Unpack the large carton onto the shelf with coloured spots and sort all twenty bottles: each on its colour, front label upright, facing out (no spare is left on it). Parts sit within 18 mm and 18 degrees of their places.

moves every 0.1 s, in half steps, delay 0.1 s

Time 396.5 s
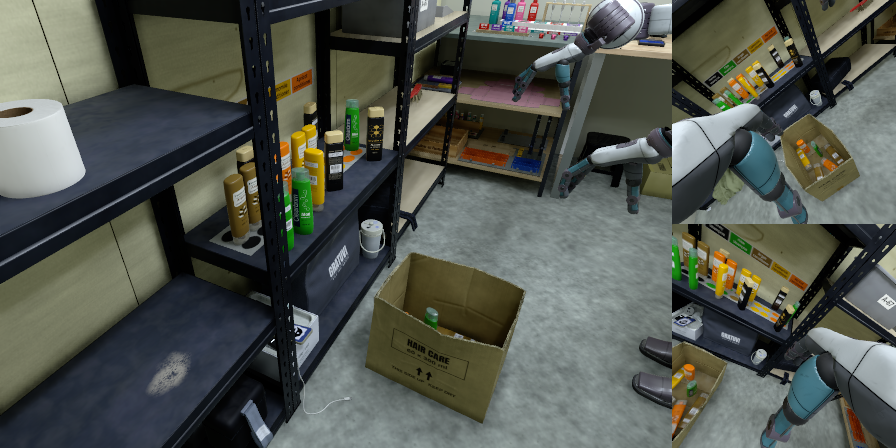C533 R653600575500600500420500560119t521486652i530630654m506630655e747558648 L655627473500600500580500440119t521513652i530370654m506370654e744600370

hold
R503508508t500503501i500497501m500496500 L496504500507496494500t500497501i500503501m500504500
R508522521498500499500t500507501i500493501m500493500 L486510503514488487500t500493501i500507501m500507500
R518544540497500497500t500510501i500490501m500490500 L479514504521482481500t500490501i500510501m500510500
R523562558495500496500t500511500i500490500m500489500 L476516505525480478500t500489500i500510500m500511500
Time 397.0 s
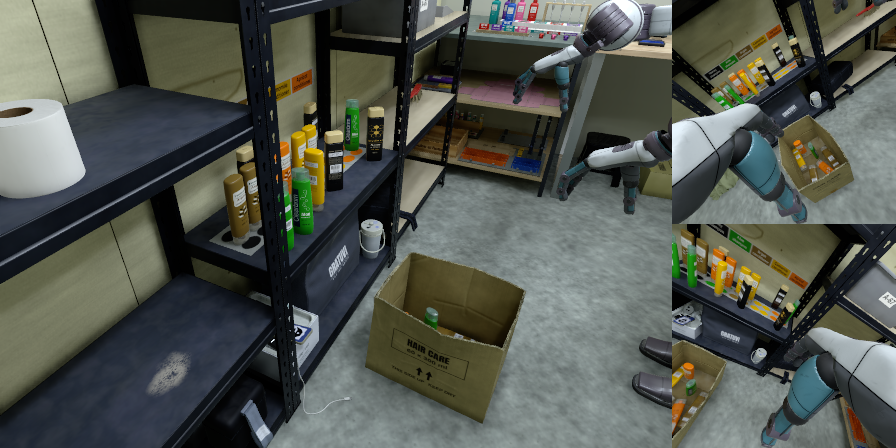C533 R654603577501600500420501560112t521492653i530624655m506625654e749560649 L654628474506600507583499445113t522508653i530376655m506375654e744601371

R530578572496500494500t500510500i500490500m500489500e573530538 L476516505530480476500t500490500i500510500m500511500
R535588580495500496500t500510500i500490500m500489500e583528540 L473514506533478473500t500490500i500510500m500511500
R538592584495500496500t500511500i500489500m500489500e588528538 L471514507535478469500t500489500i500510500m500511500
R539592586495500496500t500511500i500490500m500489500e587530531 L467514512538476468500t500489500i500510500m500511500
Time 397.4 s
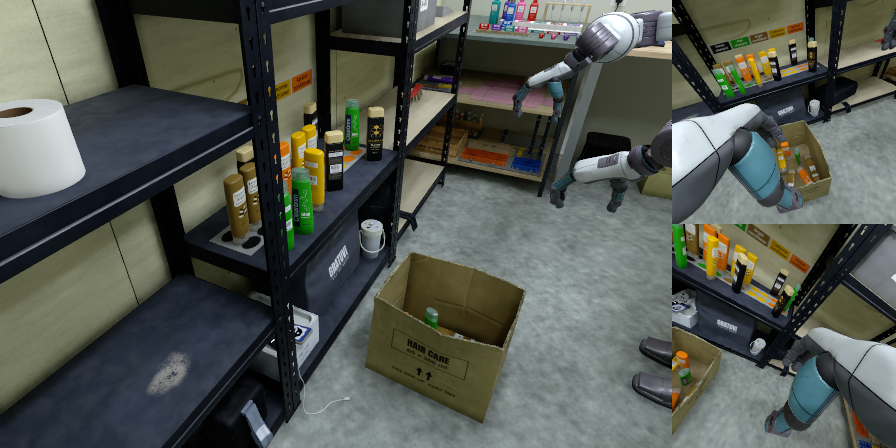C533 R661620592504600497420506560086t522504653i530611655m506611654e763566656 L649631476521593530590493457086t522496653i530389655m506389654e745608375

R537592586495500496500t500512500i500490500m500489500e585528525 L462514517544474464500t500489500i500511500m500511500
R538592584495500496500t500504500i500498500m500499500e580526521 L461514520548474460500t500496500i500502500m500501500
R539592582497500497500t501515499i500491499m500495499e575524517 L456512527554476456500t501485499i500509499m500505499
R541594583497500497500t500499500i500498500m500498500e572524514 L450512535557476453500t499500500i500501500m500502500
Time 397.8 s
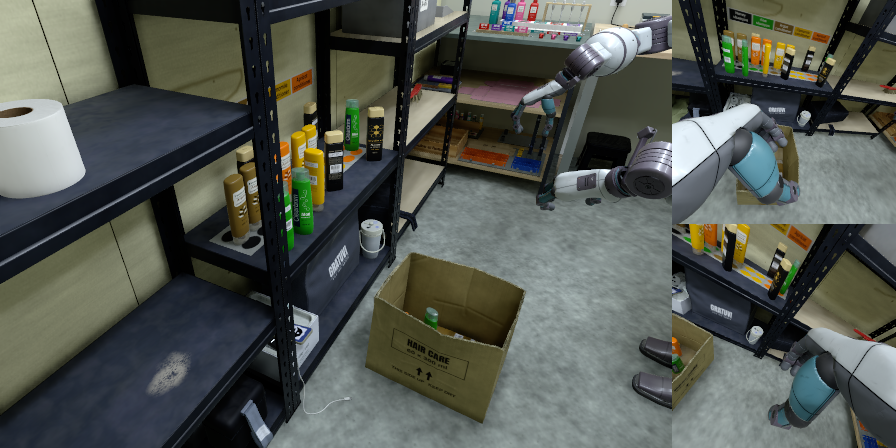C533 R669639610508599493420510559065t522516653i530601655m506602655e780571662 L642633481536570562593480469066t522485653i530399655m506398654e744617383

R541592583497500497500t499500500m500499500e567518511 L438508558558482451500t500501500m500501500
R541592583t499496500i500501500m500499500e561516509 L424502585557492453500t499504500i500499500m500501500
R540590580498500499500m500499500e557516505 L414488605541504465500m500501500
R539590577498502499500e551518502 L413478613519512482500
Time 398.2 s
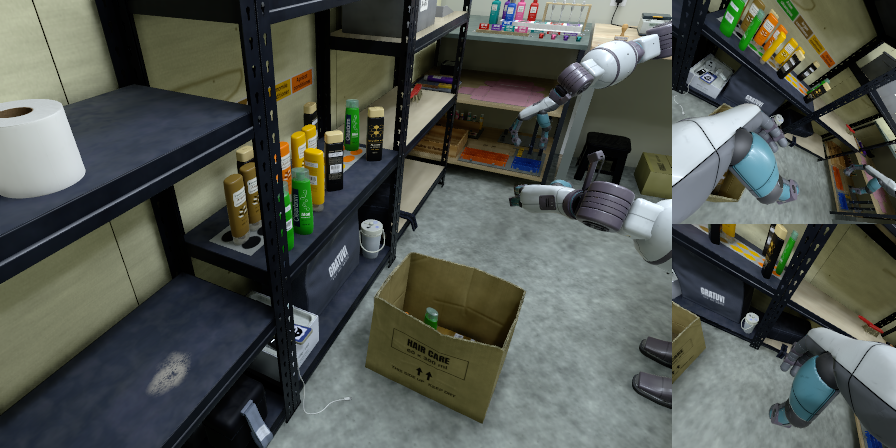C533 R678658627510599492420513559061t521518653i530598655m506599654e794575664 L629632496546524586586462465062t521483653i530401655m506401654e735629399

R538582575498502499500e543516501 L413464611499516497500e357488565
R539582571e539516499 L418462606483516508500e356470556
R536578568500500500500 L418456604474516519500
R534570563 L419452602466512533500
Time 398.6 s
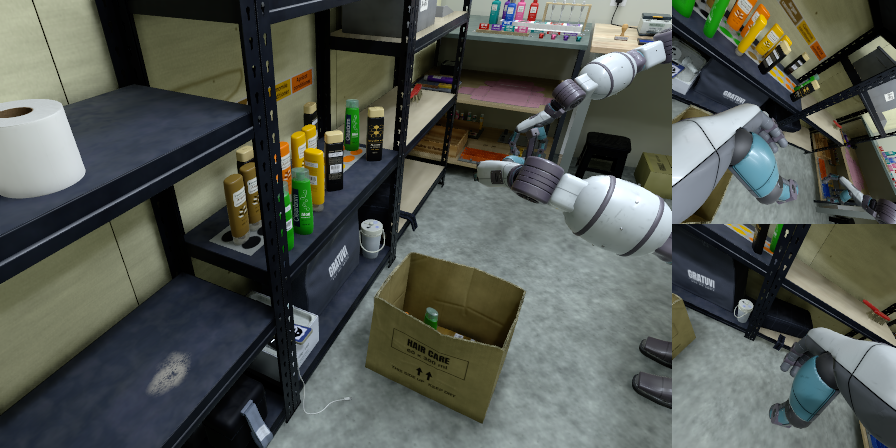C533 R685676642512599491421515559060t521518653i530598654m506598654e804578665 L611625518557525579580459456060t521483653i530402654m506402654e706628413

R528558551 L423450600461510546500e371426536
R520540535 L437450586460510557500e394426524
R513524521 L451452568463510565500e421440521
R507510509 L465460550468510565500
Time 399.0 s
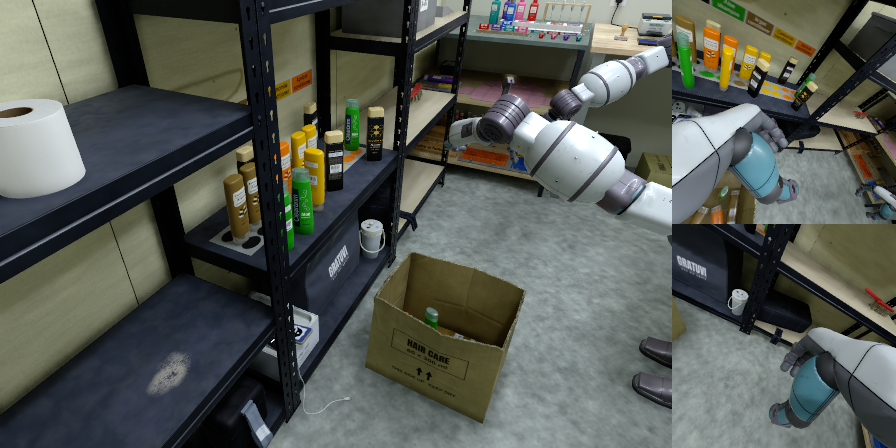C533 R691687652512599491421515559060t521518653i530598654m506598654e808581664 L596617537549560563586475456060t521483653i530402654m506402654e680614422

L475464537473510562500
L485470526480510557500
L488474519484510552500
L492476514487510546500
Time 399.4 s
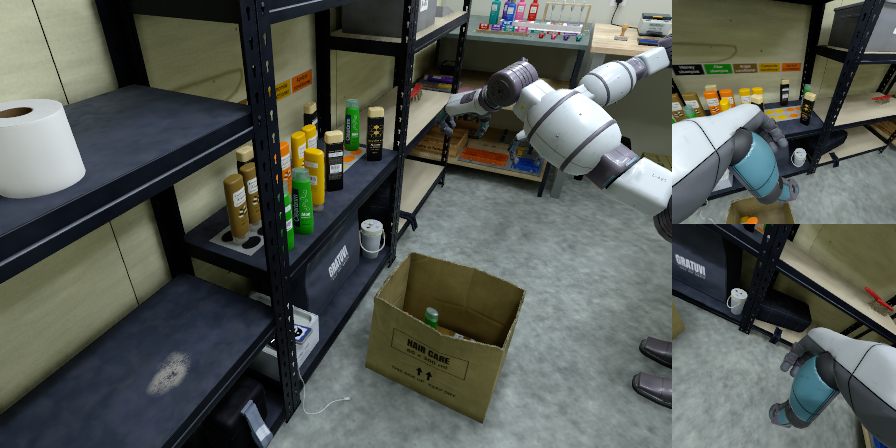C533 R691688652512599491421515559060t521518653i530598654m506598654e809582664 L590611544523585547587503451060t521483653i530402654m506402654e671607424

L494480513489510541500
L498482510491510537500
L501484509490510533500
L500490504494506519500
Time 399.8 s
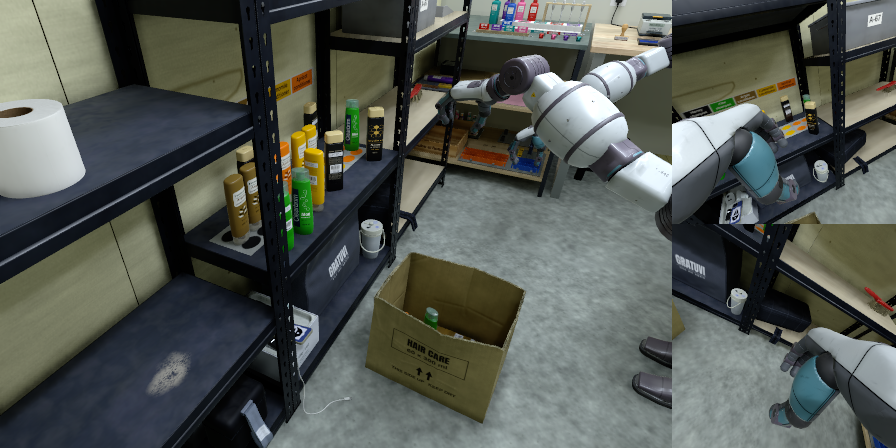C533 R691687652512599491421515559060t521518653i530598654m506598654e809582664 L588607546500592539579524444060t521483653i530402654m506402654e670605423

L500496500499502508500
hold
L500500500
hold
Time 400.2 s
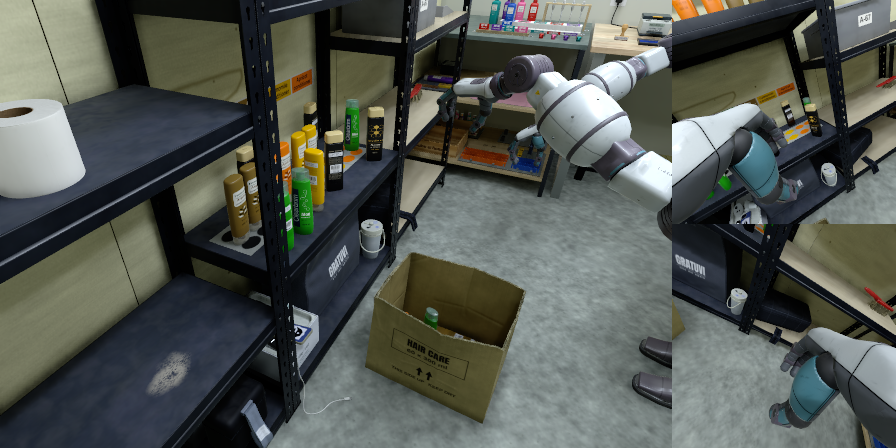C533 R691687652511599491421515559060t521518653i530598654m506598654e809582664 L588606546495593537577528442060t521483653i530402654m506402654e670605422

hold
R500498500
Re498502504 Le497508501
Re499506506 L500498500e495512502
Re501512507 Le493514501
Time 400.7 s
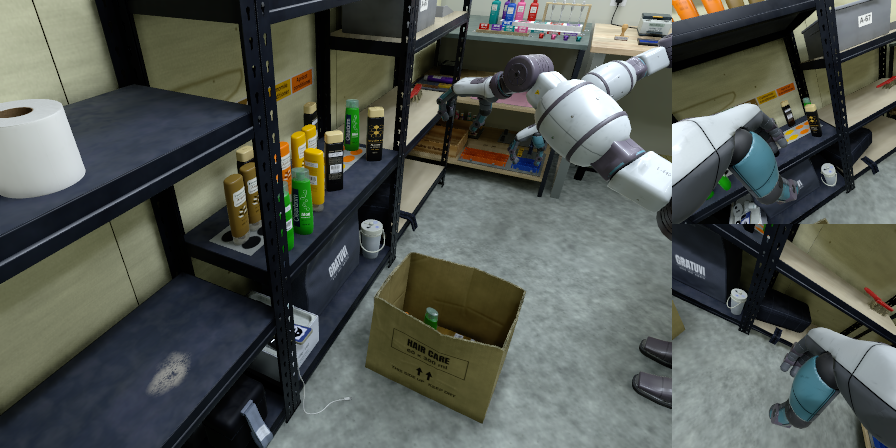C533 R691687652511599491421514559060t521518653i530598654m506598654e809582664 L588605546495593537577528442060t521483653i530402654m506402654e670605422

Re502514505 Le491512501
Re504516506 Le490516502
R499498502e503516508 Le488518502
Re505518509 Le488520503
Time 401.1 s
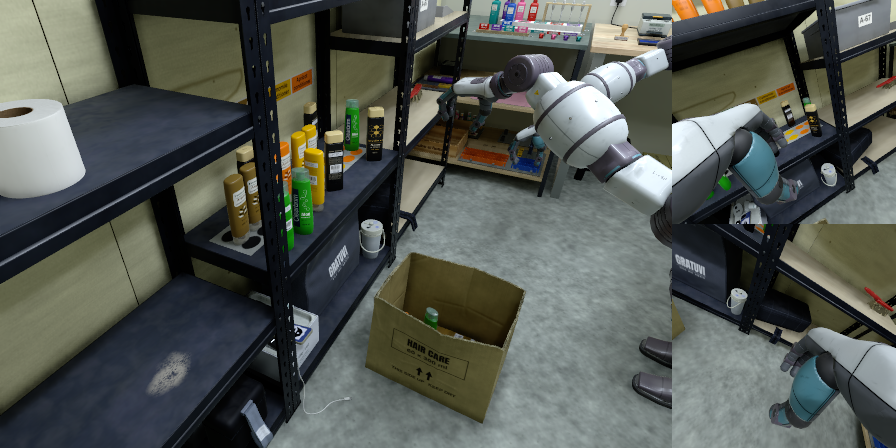C533 R691687652511599491421515559060t521518653i530598654m506598654e810584666 L588605546495593537577528442060t521483653i530402654m506402654e668608423

Re505520509 Le486522503
Re504522511 Le485522504
R500498500501500498500e504524511 Le483524504
Re504524511 L500496500e482526506
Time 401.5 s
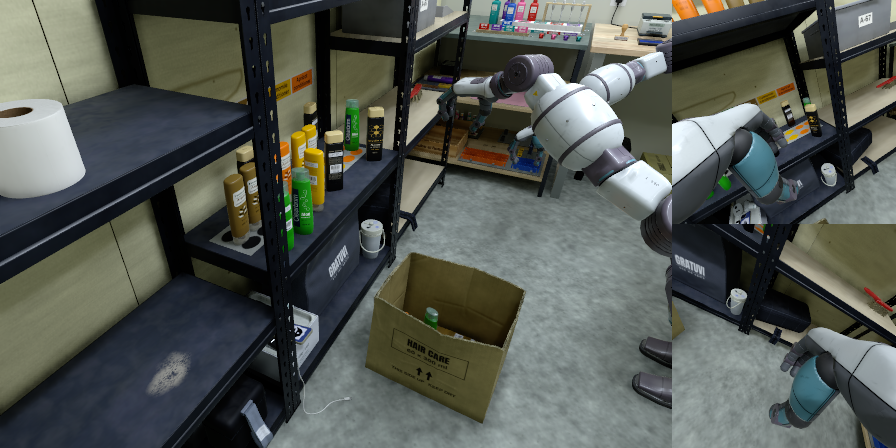C533 R691687652511599491421514559060t521518653i530598654m506598654e811588668 L588606546495593537577527442060t521483653i530402654m506402654e666613423

Re506524511 Le482526506
Re507524509 Le482526506
Re507526509 Le482524506
Re505526509 Le482524506
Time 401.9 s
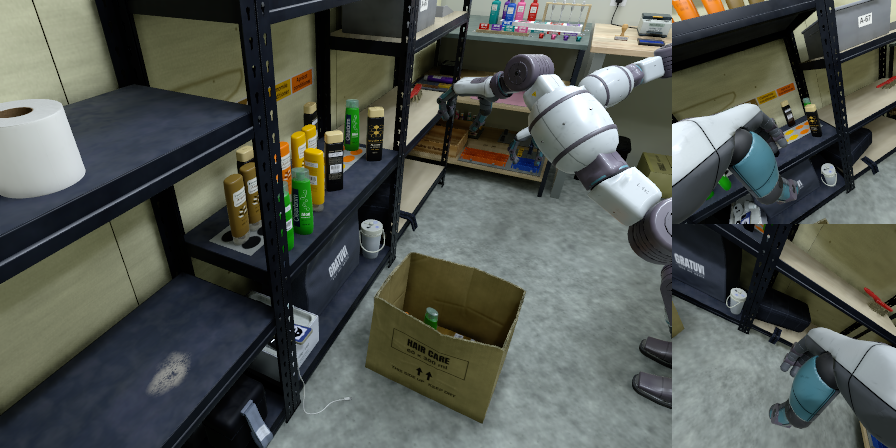C533 R691687653512599492421515559060t521518653i530598654m506598654e813594670 L588605546495593537577528442060t521483653i530402654m506402654e662618424

Re504526511 Le482524506
Re504524511 L503500499e482526506
Re504526511 Le482526507
Re504526511 Le481526509
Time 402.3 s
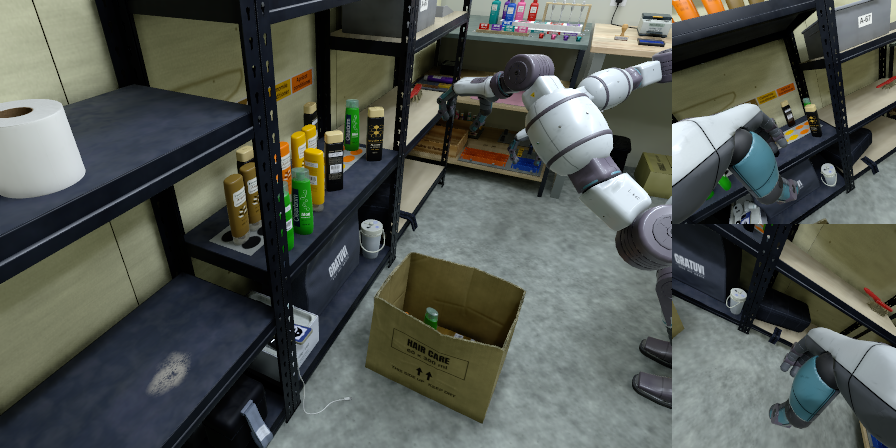C533 R691687652512599491421515559060t521518653i530598654m506598654e814599672 L588605546495593537577528442060t521483653i530402654m506402654e658623426

R500500500500500500500e504528511 Le479524508
Re504528511 Le479524508
Re502528512 Le479526508
Re502528512 L500500500e478526510
